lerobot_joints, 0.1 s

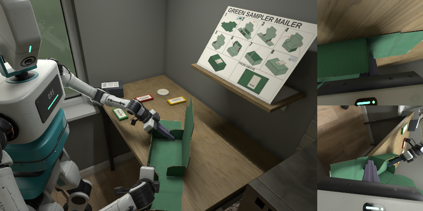R joints 38 41 -38 89 93 -71 32, 509 -120 39, 10 74 -66, 9 66 75, 0. L joints 34 28 -44 101 13 -68 41, 620 146 20, 74 -9 -67, 13 99 0, 2. Torso joints 380. Base. Camera 506 -677 775, 4 83 -56, 100 -4 2
{"right_j1.pos": 38.2, "right_j2.pos": 41.2, "right_j3.pos": -38.2, "right_j4.pos": 89.5, "right_j5.pos": 93.0, "right_j6.pos": -71.3, "right_j7.pos": 32.1, "right_grip.pos": 0, "left_j1.pos": 33.7, "left_j2.pos": 27.6, "left_j3.pos": -44.5, "left_j4.pos": 100.9, "left_j5.pos": 13.2, "left_j6.pos": -67.7, "left_j7.pos": 40.9, "left_grip.pos": 2, "t1.pos": 380.4, "forward.pos": 0.0, "left.pos": 0.0, "turn_left.pos": 0.0}

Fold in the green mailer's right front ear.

{"right_j1.pos": 42.5, "right_j2.pos": 35.0, "right_j3.pos": -40.7, "right_j4.pos": 83.8, "right_j5.pos": 89.8, "right_j6.pos": -71.1, "right_j7.pos": 33.2, "right_grip.pos": 0, "left_j1.pos": 33.7, "left_j2.pos": 27.8, "left_j3.pos": -44.5, "left_j4.pos": 100.9, "left_j5.pos": 13.7, "left_j6.pos": -67.4, "left_j7.pos": 40.5, "left_grip.pos": 0, "t1.pos": 380.2, "forward.pos": 0.0, "left.pos": 0.0, "turn_left.pos": 0.0}
